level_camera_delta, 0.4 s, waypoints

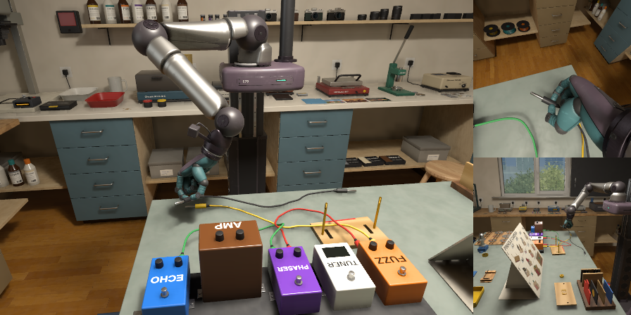R -129 435 683, -3 86 -52, -82 28 50, 1, tips 17 35 106, 19 57 108, 7 45 62, -10 42 56, -22 42 51. Base. Camera 499, -1 41 91, 100 1 0

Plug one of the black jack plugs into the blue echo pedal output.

R479507403513442490499t504523485i505477482m500499501r500499501l500500500
